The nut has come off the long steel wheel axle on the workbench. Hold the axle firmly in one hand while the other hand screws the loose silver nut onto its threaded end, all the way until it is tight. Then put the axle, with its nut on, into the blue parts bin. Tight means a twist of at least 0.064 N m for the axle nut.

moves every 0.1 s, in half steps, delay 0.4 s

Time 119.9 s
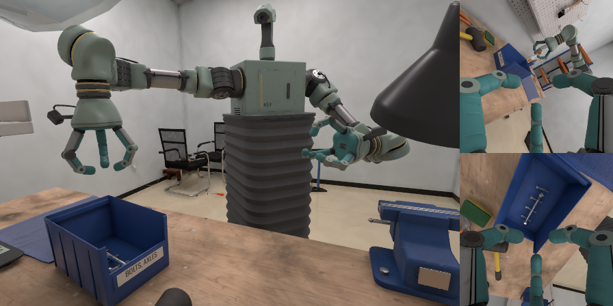C512 R432531370500600500555500584040t500472633i524514633m476514633e413473438 L547526386403497476503400501050t500533634i528484634m472484634e631542464

hold
hold
hold
hold
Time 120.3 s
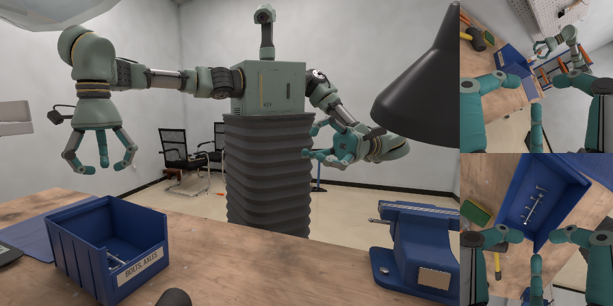C512 R432531370500600500555500584040t500472633i524514633m476514633e413473438 L547525386403497476503400501050t500533634i528484634m472484634e631542464

hold
hold
hold
hold
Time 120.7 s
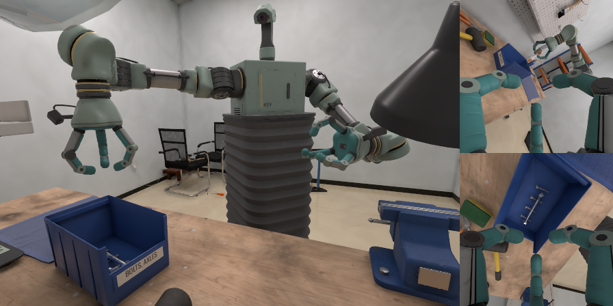C512 R432531370500600500555500584040t500472633i524514633m476514633e413473438 L547525386403497476503400501050t500533634i528484634m472484634e631542464

done
